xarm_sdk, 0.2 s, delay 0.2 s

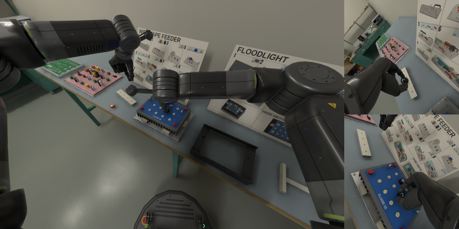R 495 65 69, -1 0 -100, 100 6 -1, 6, tips 13 32 124, 17 59 125, 7 46 62, -10 44 56, -22 42 51. L 626 251 142, 0 0 -100, -63 -77 0, 9, tips 15 -28 124, 16 -59 126, 6 -45 62, -10 -43 56, -22 -42 51. Base. Head 4 42. Camera 151 9 450, 63 5 -77, 7 -100 -1
right.set_servo_cartesian([494.7, 64.7, 69.4, -179.6, -0.1, 93.4])
right.set_gripper_position(49)
right.move_thumb(13.3, 31.5, 123.6)
right.move_index(16.9, 58.5, 124.8)
right.move_middle(6.9, 45.6, 62.2)
right.move_ring(-10.1, 43.6, 55.8)
right.move_little(-21.6, 41.5, 50.8)
left.set_servo_cartesian([625.8, 251.0, 141.7, -179.7, 0.1, -39.2])
left.set_gripper_position(83)
left.move_thumb(15.0, -27.8, 124.2)
left.move_index(16.0, -59.1, 125.6)
left.move_middle(6.3, -45.3, 62.4)
left.move_ring(-10.1, -43.0, 56.0)
left.move_little(-21.9, -41.8, 50.7)
base.move(0.0, 0.0, 0.0)
head.move(4.1, 41.9)

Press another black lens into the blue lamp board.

right.set_servo_cartesian([495.4, 61.9, 72.8, -179.8, 0.0, 93.1])
right.set_gripper_position(0)
right.move_thumb(17.7, 55.8, 114.5)
right.move_index(19.9, 34.9, 114.0)
right.move_middle(6.8, 45.4, 62.0)
right.move_ring(-10.4, 43.2, 56.1)
right.move_little(-21.2, 41.5, 50.8)
left.set_servo_cartesian([625.2, 250.4, 142.7, -179.7, 0.1, -39.2])
left.set_gripper_position(0)
left.move_thumb(16.0, -39.7, 121.2)
left.move_index(17.6, -47.2, 121.9)
left.move_middle(6.2, -45.4, 62.4)
left.move_ring(-10.2, -43.2, 55.8)
left.move_little(-21.5, -41.8, 50.7)
base.move(0.0, -0.3, 0.0)
